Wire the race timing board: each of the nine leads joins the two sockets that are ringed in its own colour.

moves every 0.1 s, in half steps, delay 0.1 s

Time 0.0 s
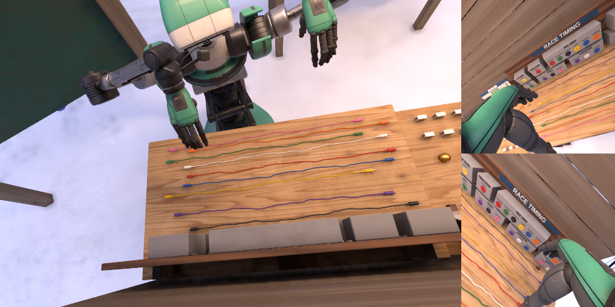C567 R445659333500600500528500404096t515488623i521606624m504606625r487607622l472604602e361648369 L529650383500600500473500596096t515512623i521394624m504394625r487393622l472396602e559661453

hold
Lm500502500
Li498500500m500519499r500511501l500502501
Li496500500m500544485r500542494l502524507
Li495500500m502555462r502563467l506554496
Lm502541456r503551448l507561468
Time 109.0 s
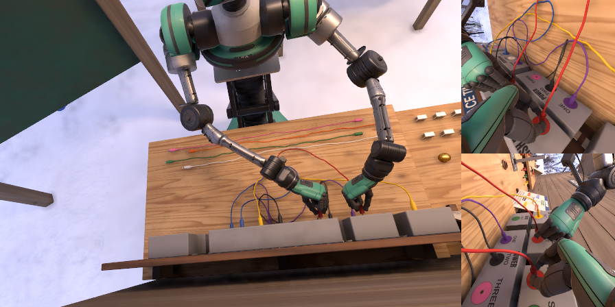C567 R533717275523565428596472506002t516535624i516559625m507545563r490543556l478541551e431690358 L566719278529567431592461501002t515465624i516441625m507455563r490457556l478458551e580689388

Rt501513496i502487496m500500499 Lt500488496i502513496
R499500495t501520492i503481492m500500501 L500502496498500499500t501480492i503520492m500500501
R498502492499498502500t503531485i505470484r500500501 L501502494496500500500t503469485i505530484r500501501
R498502485t504536482i507466481m500500501r500499500 L502502489493500500500t503465482i506535480m500500501
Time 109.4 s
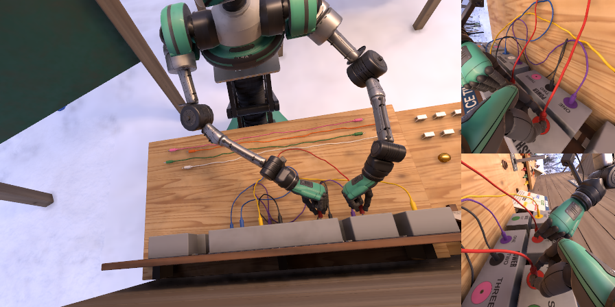C567 R533717275523565428596472506001t516535624i516558625m507545563r490543556l478541551e431690358 L566719277529566431592461502000t516464624i517441625m507455563r490457556l478458551e580689388

R495504476498498499500t504535482i507466481m500500499r500500499 L504502481t504465482m500500499r500500499
R494504471 L504502477l500500499
R495506474 L503500479498500499500
R495506474i507466480 L504502477i507535480
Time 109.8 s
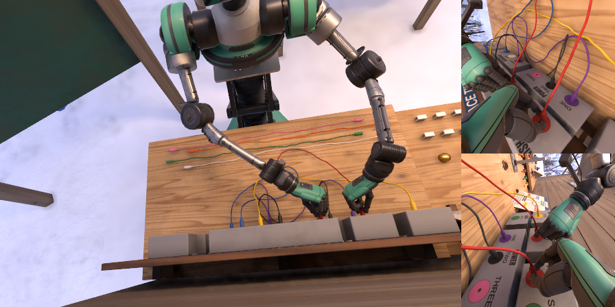C567 R533717273525564428596472508000t517537623i516558625m507545563r490543556l478541551e433688357 L566720276529564429592461503000t516463624i517441625m507455563r490457556l478458551e579689388

R495508474e508486495
R493510473e506484494 L506502478
hold
hold
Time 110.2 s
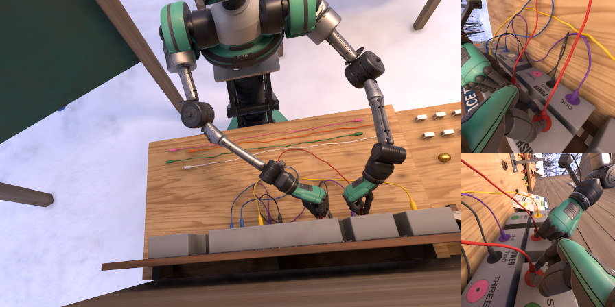C567 R532717272525564427596472509000t520537623i516557624m507545563r490543556l478541551e433686357 L566719275529564429592461503000t517462624i516441625m507455563r490457556l478458551e578689386

hold
hold
R494510483 Lt501467482i507535479
R497508486t500530486i506471485l500501499 L504502489t500471485i506531483
R498506492t500527488i505474487 L503502495t499474488i505529486
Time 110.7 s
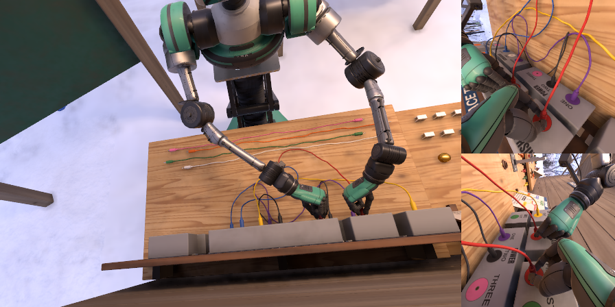C567 R532717272525564427596472509000t519537623i516557624m507545563r490543556l478541551e434686356 L566719275529564429592461503000t517462623i516441625m507455563r490457556l478458551e578689386

R498504499t500525489i505476488 L503500499t499477490i505527488
R499502502t499523490i504477490 L501500503t499478491i504525489
R499500502t500522491i504478491 L499498502t499479491i504524489
Rt500521492i504479491 L499498502t499480492
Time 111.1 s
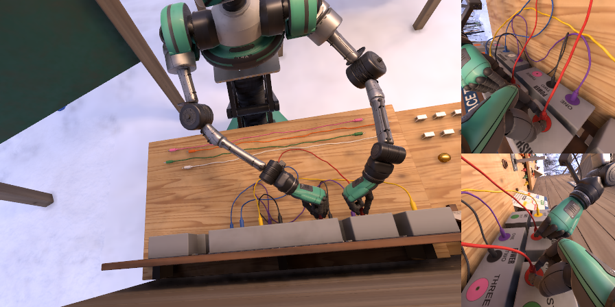C567 R532717272525564427596472508000t519536623i516558625m507545563r490543556l478542550e432686356 L566719275529564429592461503000t516463624i516441625m507455563r490457556l478458551e579689388

Rt500520492i503479491 Li504523490
Lt499480492i504522490
Rt501519492i504480491 Lt500481492
Ri502480491 Li502522490
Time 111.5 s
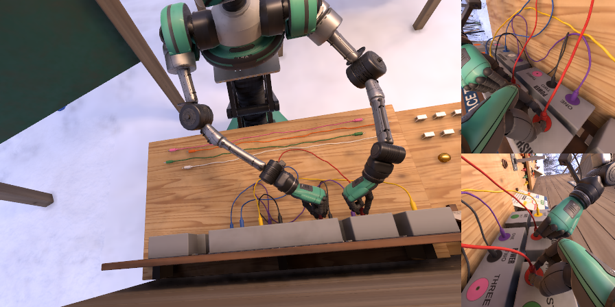C567 R532717272525564427596472508000t518536624i518558625m507545563r490543556l478542550e432686356 L566719275529564429592461503000t515463624i517441625m507455563r490457556l478458551e579689388

Rt501519493 Lt500485494i503519492
Rt501518493 Lt500483493i502520491
Lt501482493i501521490
hold
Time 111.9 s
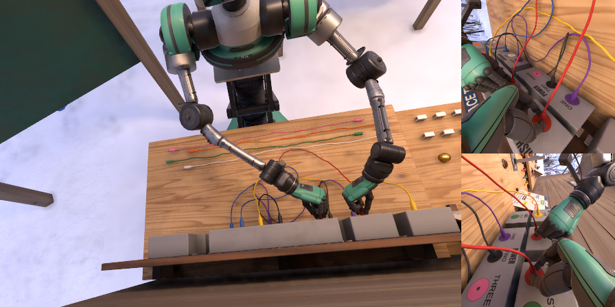C567 R532717272524564427596472508000t517536624i516558625m507545563r490543556l478542550e432686356 L566719275529564429592461503000t514463623i517441625m507455563r490457556l478458551e579689388

hold
L501500503t502483494
Rt503516494i503483493 Lt502485495i495520491
Rt501507498i501493498 Lt501494498i496509497
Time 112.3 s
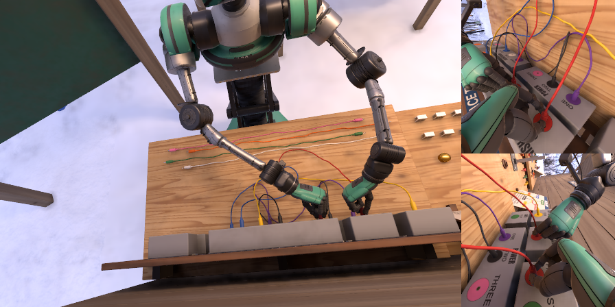C567 R532717272525564427596472508000t518536624i516558625m507545563r490543556l478542550e432686356 L566719275529563428592461503000t514462623i525442625m507455563r490457556l478458551e579689388

R499500497t500499500i500501500 L502500501t500501500i501500500
Ri500501500 Lt501501500i505499500
Rt500498500i500501500 L500500500t501502500i503499500
R500500500t500498500i500502500 Lt501502500i502499499
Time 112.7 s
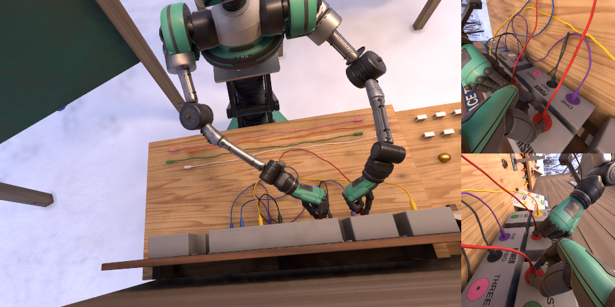C567 R532717272524564427596472508003t518535624i516561625m507545563r490543556l478542550e432686356 L566719275529563429592461503002t514464623i524439626m507455563r490457556l478458551e579689388

R501498503i500501500 L500502504t501503500i499500499m500501502r500501502l500501501
R499496521t499494500i499505500m500500502r500499502l500499501 L499498518t501507501i496494500m500501505r500502504l501501504
R497492545t498494500m500497504r500497503l501497503 L496492537t501507501i494494500m500502507l501503504
R495484574501506503500m500499507r500498506l500498504 L496488558499492502500i494496500m500501507r500501506l501501505
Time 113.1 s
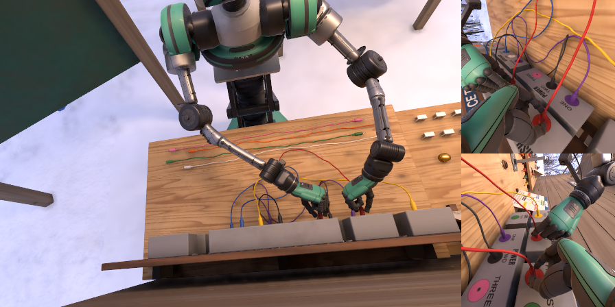C567 R532717274524564427596472508008t517531624i515564625m507545564r490542557l478542551e431687357 L566719277530564429592461503008t515469624i522435626m507456566r490459558l478459553e580690389

R496476593501514503500i500502500m500500504r500499504l501498506 L494484573495480504500t500503500m499500506
R486472601499522502500m500500503r500500503 L494482580491470507500i497500500r500500504l500500503
R471474599497528501500t499499501m499500502r500500502l501500504 L494480580489468507500i498500500m500499502
R444484583495532497500r500500502l500500502 L499484576488468509500m500499501r500500502l500500502
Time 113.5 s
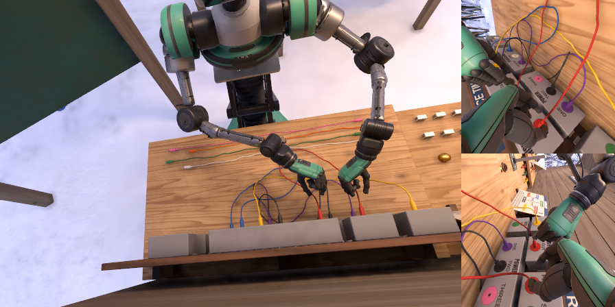C567 R530713293516565425597474498013t516527624i515567625m507543569r490541562l479539557e424699362 L565715292538561431591464519013t515473624i516433625m506457573r490459564l478461557e589690403

R417498565495534497500m500500502r500500502l500500502 L506490571488468509500r500500502
R402510551494536499500m500500502r500500502 L518500567486468508500m500500501
R400514543491538499500m500500502r500500502 L529508561486466508500l501500501
R399518537490538501500m500500502r500500502 L535516558487466506500
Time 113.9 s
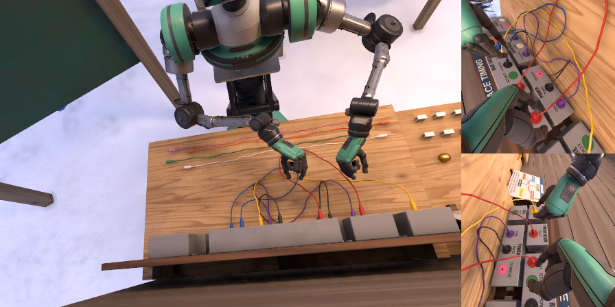C567 R512712305499561421593471476013t515527625i515567625m506543571r490540564l478539559e415712375 L567713307550557435586472542013t515473624i516433625m506456574r490459566l478460559e597685420

R398520535492538502500m500500502 L538518553487466506500
R397522532493538503500m500501502 L537520550487468506500e508476553
R396522529495538504500e457518549 L537520548490468506500e493514554
R395522528498538508500 L539524549491466504500e479550555
